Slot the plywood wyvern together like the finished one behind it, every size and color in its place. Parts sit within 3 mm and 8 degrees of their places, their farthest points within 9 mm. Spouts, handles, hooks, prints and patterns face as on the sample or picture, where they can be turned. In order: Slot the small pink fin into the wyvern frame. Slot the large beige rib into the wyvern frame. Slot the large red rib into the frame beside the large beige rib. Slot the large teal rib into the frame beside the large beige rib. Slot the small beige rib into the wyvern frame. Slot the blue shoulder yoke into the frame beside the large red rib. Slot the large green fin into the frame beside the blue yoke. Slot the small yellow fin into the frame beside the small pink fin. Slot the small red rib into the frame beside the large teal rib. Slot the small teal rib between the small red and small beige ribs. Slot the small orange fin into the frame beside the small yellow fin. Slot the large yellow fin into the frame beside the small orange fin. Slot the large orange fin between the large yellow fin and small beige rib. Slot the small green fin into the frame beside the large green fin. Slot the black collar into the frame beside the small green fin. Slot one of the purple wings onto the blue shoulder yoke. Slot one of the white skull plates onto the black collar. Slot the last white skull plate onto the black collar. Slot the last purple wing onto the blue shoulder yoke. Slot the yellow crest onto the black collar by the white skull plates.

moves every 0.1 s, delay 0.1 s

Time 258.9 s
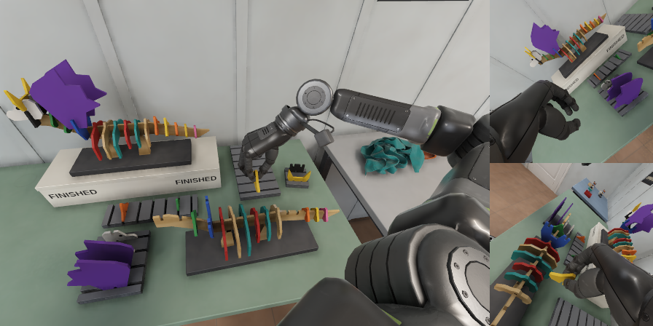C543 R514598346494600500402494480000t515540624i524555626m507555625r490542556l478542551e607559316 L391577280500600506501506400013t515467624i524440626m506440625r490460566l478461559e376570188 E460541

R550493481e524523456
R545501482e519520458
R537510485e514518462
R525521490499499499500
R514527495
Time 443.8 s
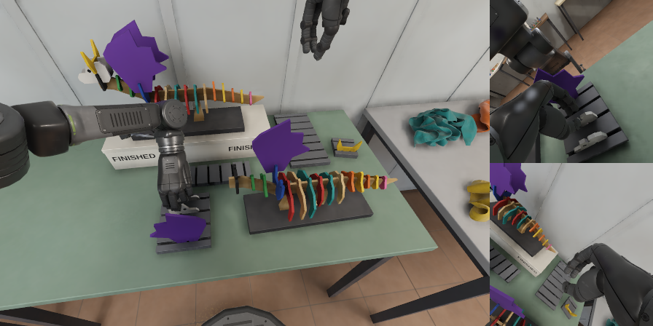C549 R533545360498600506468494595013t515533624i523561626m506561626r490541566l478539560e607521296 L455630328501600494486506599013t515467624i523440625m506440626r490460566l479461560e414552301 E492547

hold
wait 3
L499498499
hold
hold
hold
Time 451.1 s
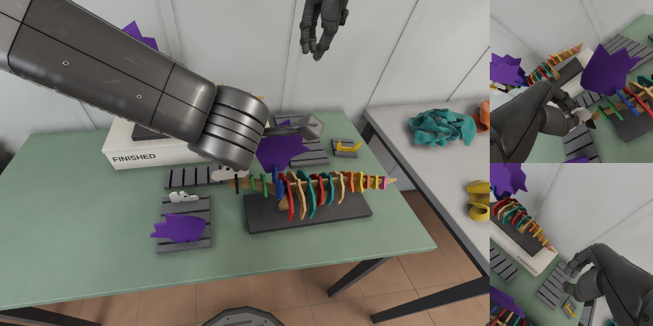C549 R533545360498600506468494595013t515533624i523561626m506561626r490541566l478539560e607521297 L496587325498600507513507401000t515461624i523446625m506446625r490458556l478458551e434498285 E492547

L499505499e498508507
L498504499e494511509
L499504499e495511508
L499505499
L499506499
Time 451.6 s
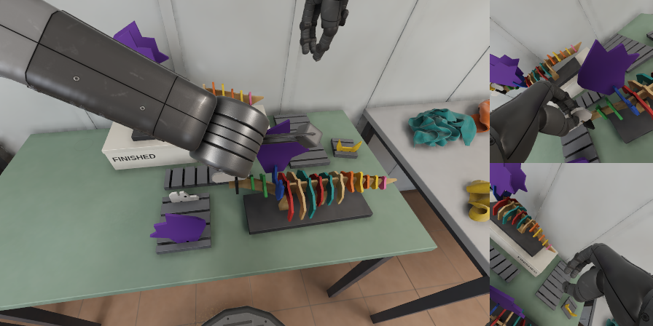C549 R533545360498600506468494595013t515533624i523561626m506561626r490541566l478539560e607521297 L496589325498600507513508401000t515461624i523446625m506446625r490457556l478458551e432502289 E492547

L499506499
L499507498
L499508498
L498508498501500500500
L498508498
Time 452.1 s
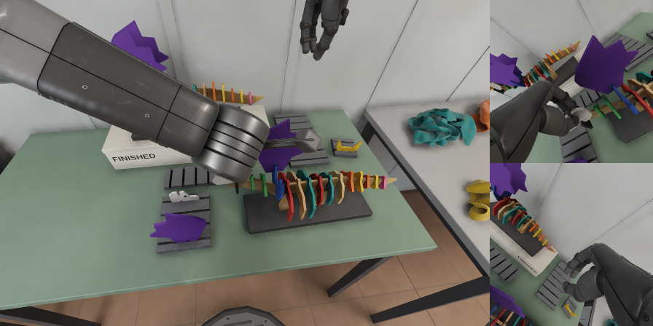C549 R533545360498600506468494595013t515533624i523561626m506561626r490541566l478539560e607521297 L496591325498600508513508401000t515461624i523446625m506446625r490457556l478458551e433503290 E492547

L499508498501500500500
L499508499
L499507499e500509507
L499506498e497512508
L499507499e497513508
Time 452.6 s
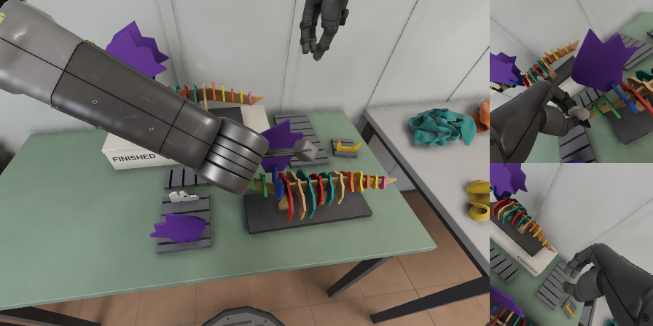C549 R533545360498600506468494595013t515533624i523561626m506561626r490541566l478539560e607521297 L496594325498600509513510401000t513461624i523446625m506446626r490457556l478458551e433507292 E492547

Le499509505
hold
Lt504478491
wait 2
L498501499t502488496i499506497m500506497
L498500499t499500500i500501500m500501500
L499499499t500501500i500499500m500499500
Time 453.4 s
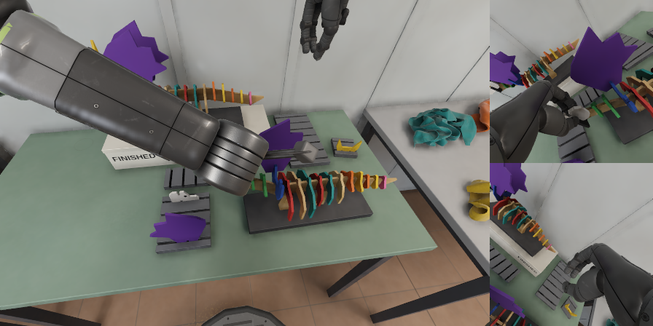C549 R533545360498600506468494595013t515533624i523561626m506561626r490541566l478539560e607521297 L496595325498600509513509401002t514462624i524445625m506446626r490457556l478458551e432508293 E492547

Lt500501500i500498500m500498500
L499498499t500501500i500498500m500498500
L499497499t500502500i500497500m500497500
L499492499t500504500i500497500m500497500
L499488499
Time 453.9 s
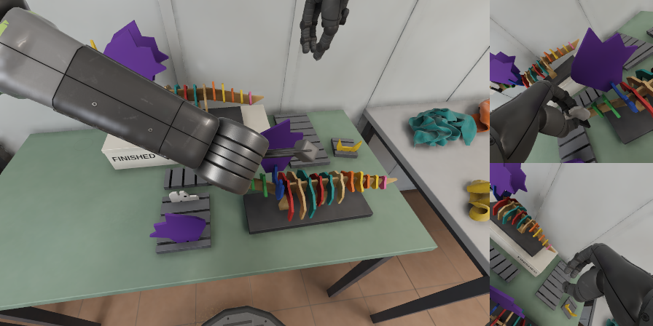C549 R533545360498600506468494595013t515533624i523561626m506561626r490541566l478539560e607521297 L496593325498600509513509401009t513465624i524442625m506442626r490457556l478458551e432507292 E492547

L499484499499499500500t501501500i500498500m500497500r500501504l500500502
L499483499498499500500t501500500m500498499l501502505
L498484501498499499500r500502507l501503506
L498486503499499499500l500502503
L498492506499498499500r499499503l500500502
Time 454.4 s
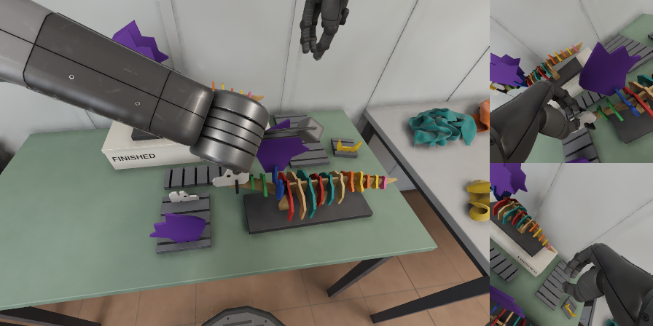C549 R533545360498600506468494595013t515533624i523561626m506561626r490541566l478539560e607521297 L496586325499600507515507401012t514467624i524440625m506439625r490459563l479460556e429505290 E492547

L498497508r500500502l500500502
L498501505499499500500r500500502
L499503501
L499506498l500500501
L499507498r500501501
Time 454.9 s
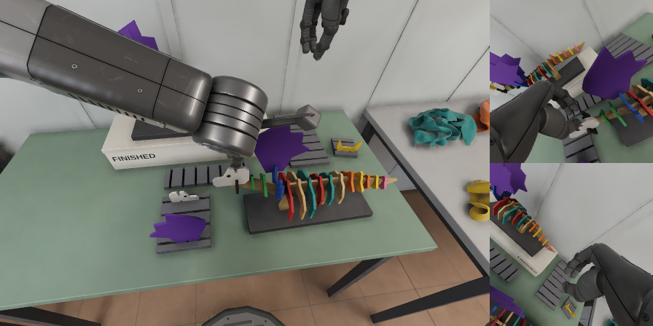C549 R533545360498600506468494595013t515533624i523561626m506561626r490541566l478539560e607521297 L496587328499600505516505402012t514467624i524440625m506439625r490459565l478460558e429506291 E492547

L499508498t501500500l501500501e503501502
L498509498
L498508499
Lt501502501
Lt501503501
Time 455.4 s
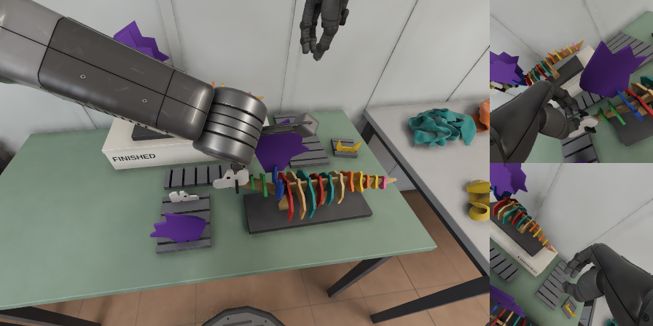C549 R533545360498600506468494595013t515533624i523561626m506561626r490541566l478539560e607521297 L496589328499600505516505402011t515465624i524440625m506439625r490460566l479461559e429506292 E492547

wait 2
L499497499t501504501
L498491499500502500500
L496489501501509500500
L492491501501515500500t500499500
L488497501500518500500
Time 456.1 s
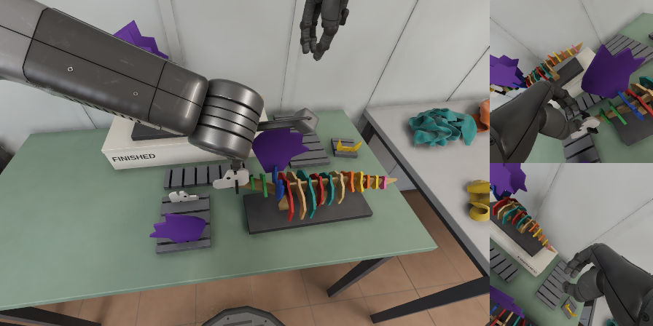C549 R533545360498600506468494595013t515533624i523561626m506561626r490541566l478539560e607521297 L495586328499600506508506400015t516469625i524440625m506439625r490460566l479461559e423506289 E492547

L487503501500519500500e470507494
L488506502500519499500t499499500e471509494
L489507502500519499500e472511494
L489508502500519500500
L489508502500519500500
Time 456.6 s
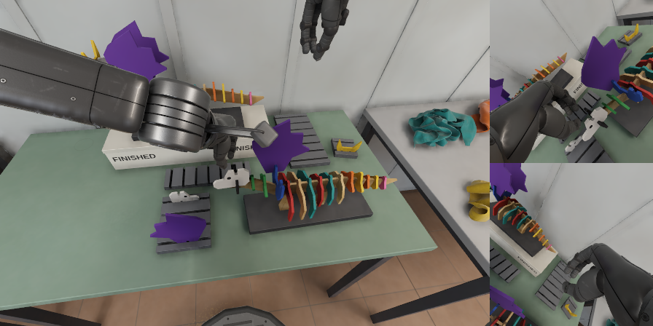C549 R533545360498600506468494595013t515533624i523561626m506561626r490541566l478539560e607521297 L489588329501600505474505404013t515467625i524440625m506439625r490460566l479461559e409511286 E492547

L489508501500520500500
L489508501500519499500
L489508502500519499500e482508492
L489508502500519500500
L489508501500519500500
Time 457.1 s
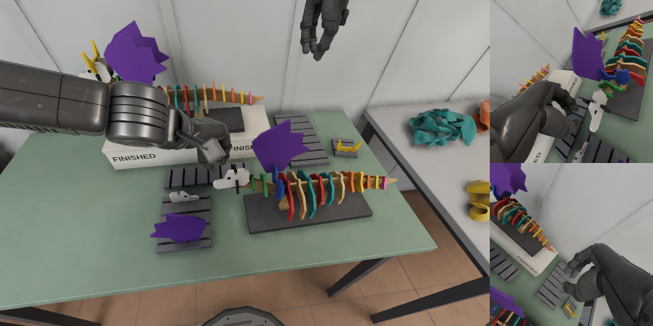C549 R533545360498600506468494595013t515533624i523561626m506561626r490541566l478539560e607521297 L484593331503600504442505419013t515467625i524440625m506439625r490460566l479461559e399516282 E492547

L489508502501519500500
L490507502501519500500
L489508502500519500500
L489508501500519500500
L489508501500520500500
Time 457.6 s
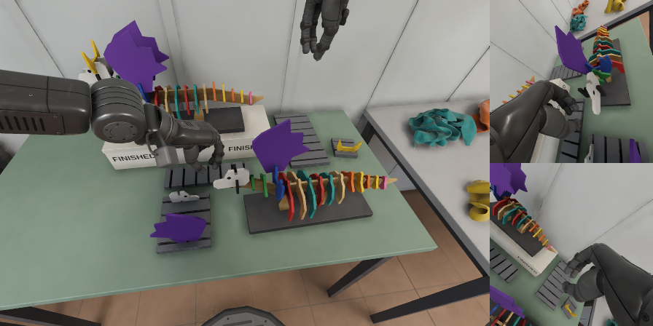C549 R533545360498600506468494595013t515533624i523561626m506561626r490541566l478539560e607521297 L479598332505600503418505443013t515467625i524440625m506439625r490460566l479461559e392524281 E492547

L490508501500520500500
L490508502500520500500
L490508502501520500500
L490508502501520500500
L490509502500519500500e502520506
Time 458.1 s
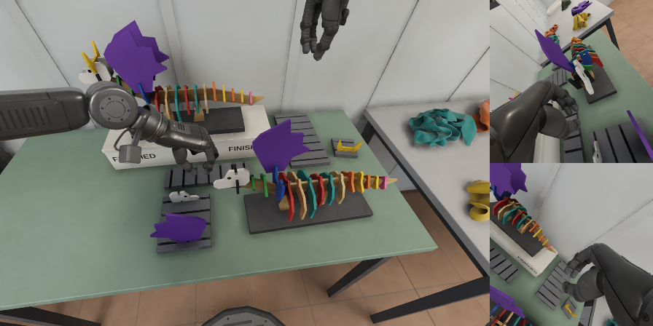C549 R533545360498600506468494595013t515533624i523561626m506561626r490541566l478539560e607521297 L473603333505600501403506475013t515467625i524440625m506439625r490460566l479461559e388541282 E492547

L490508502500519500500e504516506
L490508502501520500500e505517507
L490508502501519500500e506513507
L490510501500519500500
L490506502500519500500
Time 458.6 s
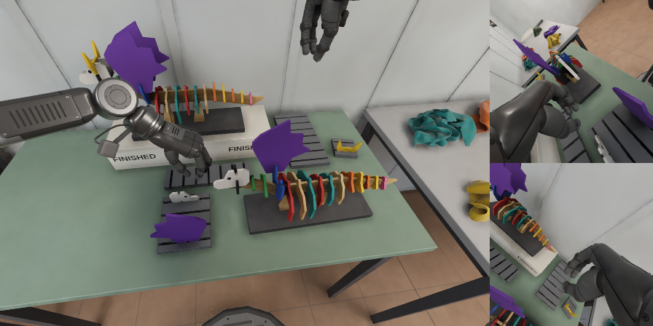C549 R533545360498600506468494595013t515533624i523561626m506561626r490541566l478539560e608521297 L468608335506600499401506510013t515467625i524440625m506439625r490460566l479461559e390549286 E492547

L490509501500520500500
L490508502500520500500
L490508502500519500500
L490509502500519500500
L490509502500519500500e516504512
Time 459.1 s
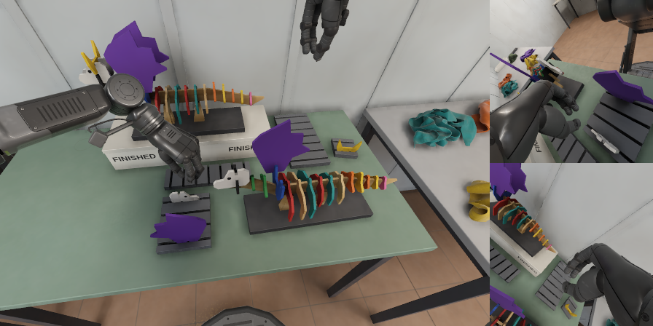C549 R533545360498600506468494595013t515533624i523561626m506561626r490541566l478539560e607521297 L463612336506600497410506543013t515467625i524440625m506439625r490460566l479461559e396555291 E492547

L491509502500519501500
L491509502501519501500
L492510501500519500500
L492510501500519500500
L492510501500519500500
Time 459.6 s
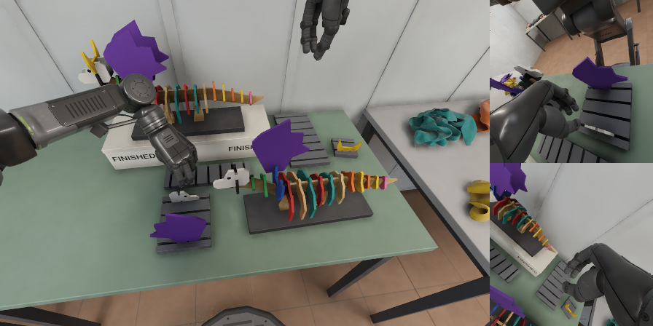C549 R533545360498600506468494595013t515533624i523561626m506561626r490541566l478539560e607521297 L458618337504600495431507572013t515467625i524440625m506439625r490460566l479461559e405557296 E492547

L492510501500519501500
L493510501500519501500e519502508
L494511501501519500500e518502508
L495511500501519500500e517504507
L495512500500519500500e518506507
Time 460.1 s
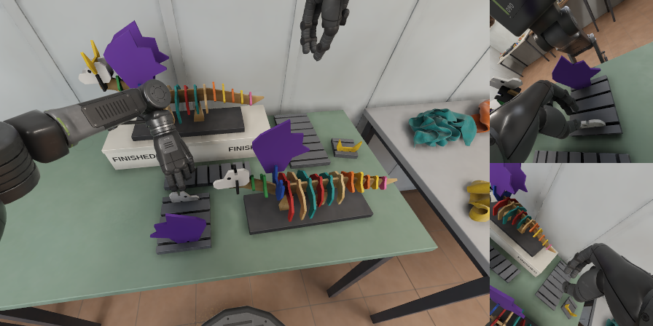C549 R533545360498600506468494595013t515533624i523561626m506561626r490541566l478539560e607521296 L455624338503600495460506591013t515467625i524440625m506439625r490460566l479461559e414560300 E492547

L496512500500518500500e518505507
L498512499500515500500
L499510499500512500500
L499506499
hold
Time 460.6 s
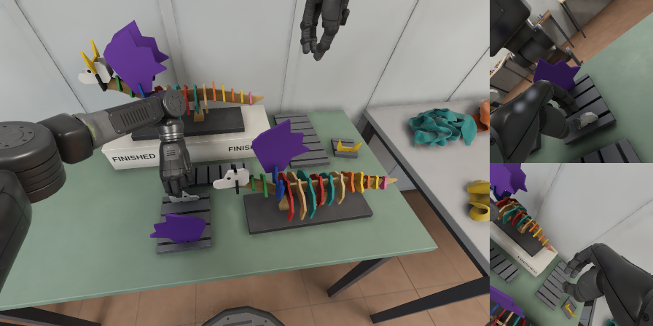C549 R533545360498600506468494595013t515533624i523561626m506561626r490541566l478539560e607521296 L453630338501600493486507599013t515467625i524440625m506439625r490460566l479461559e420562302 E492547

hold
hold
L500505499501501501500
L500512499
L500514498
L499512498t500496500i500503500m500502500
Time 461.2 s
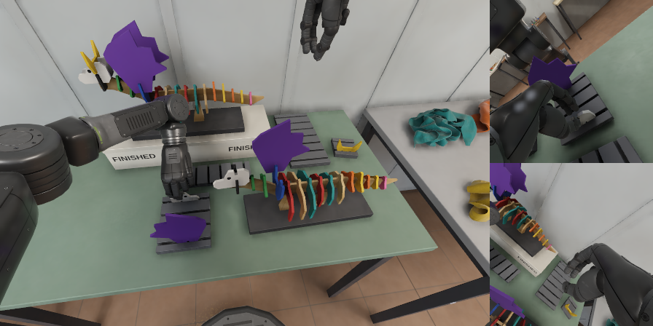C549 R533545360498600506468494595013t515533624i523561626m506561626r490541566l478539560e607521297 L453634339500600494487506599013t515467625i524440625m506439625r490460566l479461559e421565302 E492547

L499508499t500494500i500505500m500504500
L499504499t500494500m500504500
Lt500494500i500505500m500504500
L499497499t500499500i500501500m500504501
L499494499t500499499m500505500
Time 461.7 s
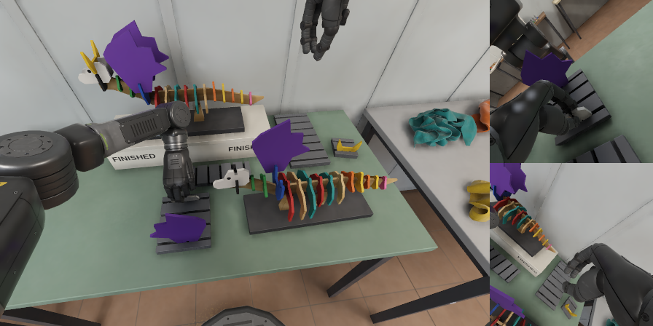C549 R533545360498600506468494595013t515533624i523561626m506561626r490541566l478539560e607521296 L453637338500600494487506599004t515462625i524444626m506443625r490460566l479461559e422566302 E492547

L499490499500499500500t501491497i499504498m500502498
L500486499500495500500t502481493i498508497m500505496r500499498l500500498
L500482499500490500500t503473489i498512495m499508494r500500497
L501481498501485499500t503473489i497513495m499511494l500500497e485490498
L502483498501482499500r500500497e483490496
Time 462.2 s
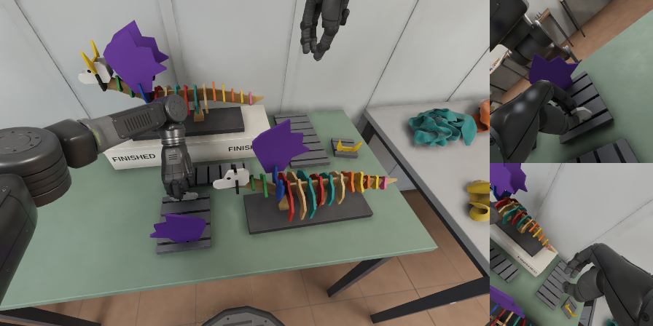C549 R533545360498600506468494595013t515533624i523561626m506561626r490541566l478539560e607521296 L454631338501600494477506597001t515460624i524445625m506444625r490460564l479460557e417562301 E492547

L503485498500481500500t503475489r500500497l501499498
L504484498500480500500r500500497l501499498
L505485498500480500500r500500497l500499498
L506486497500481499500
L507486497500480499500r500499497l500500498
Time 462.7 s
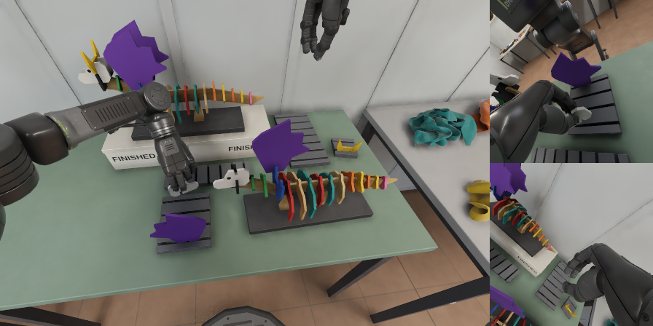C549 R533545360498600506468494595013t515533624i523561626m506561626r490541566l478539560e607521296 L456623338502600496445505583000t515460624i523445626m506444625r490460560l479459554e408559298 E492547

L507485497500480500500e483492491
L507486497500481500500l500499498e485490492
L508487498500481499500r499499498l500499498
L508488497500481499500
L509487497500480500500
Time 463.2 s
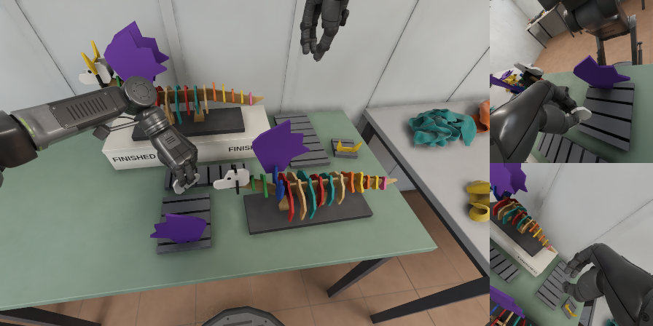C549 R533545360498600506468494595013t515533624i523561626m506561626r490541566l478539560e607521297 L461617337504600497419505559000t515460624i523445626m506444625r490459557l478458552e399556293 E492547

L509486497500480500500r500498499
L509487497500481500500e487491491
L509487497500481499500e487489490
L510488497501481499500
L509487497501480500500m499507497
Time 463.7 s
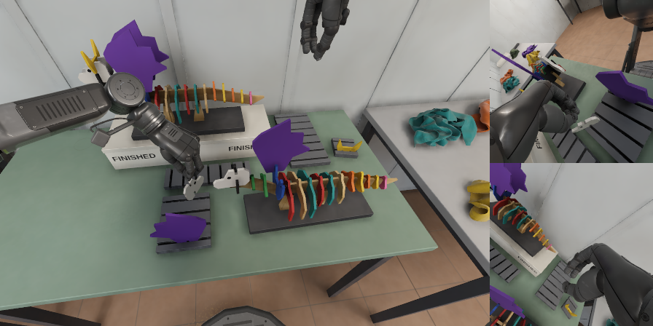C549 R533545360498600506468494595013t515533624i523561626m506561626r490541566l478539560e607521297 L466610336505600498404506526000t515453622i523447625m506448623r490457556l478458551e392551287 E492547

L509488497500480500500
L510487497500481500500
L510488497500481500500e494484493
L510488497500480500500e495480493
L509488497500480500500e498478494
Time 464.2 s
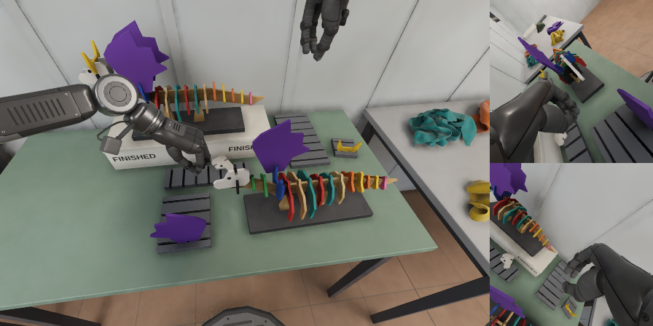C549 R533545360498600506468494595013t515533624i523561626m506561626r490541566l478539560e607521297 L471604335505600500401505491000t515453622i523447625m505448623r490457556l478458551e389543284 E492547

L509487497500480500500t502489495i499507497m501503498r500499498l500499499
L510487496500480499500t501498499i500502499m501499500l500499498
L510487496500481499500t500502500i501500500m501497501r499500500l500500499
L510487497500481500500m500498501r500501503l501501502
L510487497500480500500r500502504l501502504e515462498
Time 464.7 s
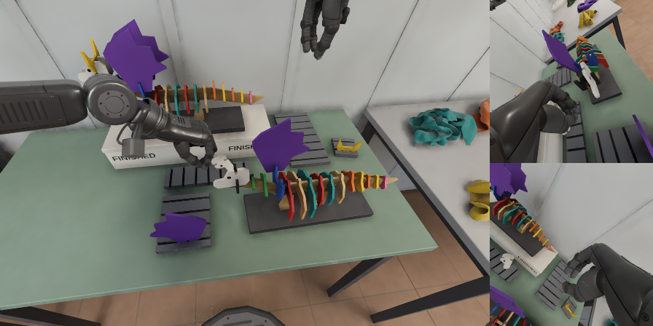C549 R533544360498600506468494595013t515533624i523561626m506561626r490541566l478539560e607521297 L476597334505600502410506457000t515455623i524447625m506446624r490457555l478458550e390529281 E492547

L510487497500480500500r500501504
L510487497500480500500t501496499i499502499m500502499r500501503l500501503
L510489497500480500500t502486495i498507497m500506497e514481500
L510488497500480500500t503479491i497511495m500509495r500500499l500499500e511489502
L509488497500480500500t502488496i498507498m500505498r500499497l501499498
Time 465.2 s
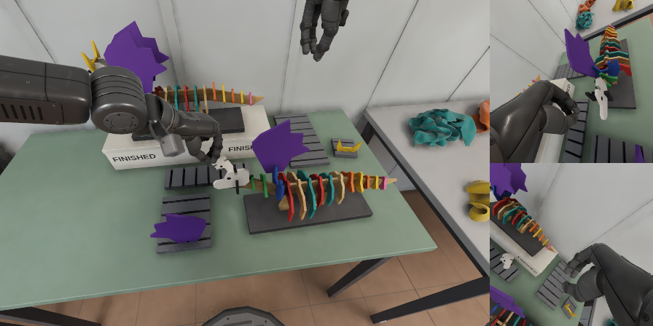C549 R533545360498600506468494595013t515533624i523561626m506561626r490541566l478539560e607521297 L481592334504600504431505428000t515453622i524447625m506446624r490458560l478460554e398515281 E492547

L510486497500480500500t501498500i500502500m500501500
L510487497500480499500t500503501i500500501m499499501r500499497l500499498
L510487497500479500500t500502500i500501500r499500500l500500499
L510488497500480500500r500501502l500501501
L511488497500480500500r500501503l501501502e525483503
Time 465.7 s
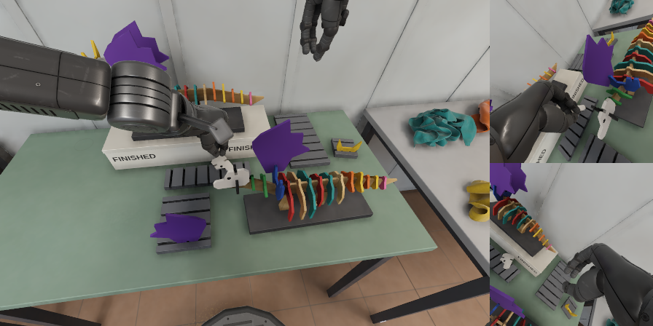C549 R533545360498600506468494595013t515533624i523561626m506561626r490541566l478539560e607521297 L487586333502600505461505408000t515455623i524447626m505445625r490457557l478458552e408508283 E492547

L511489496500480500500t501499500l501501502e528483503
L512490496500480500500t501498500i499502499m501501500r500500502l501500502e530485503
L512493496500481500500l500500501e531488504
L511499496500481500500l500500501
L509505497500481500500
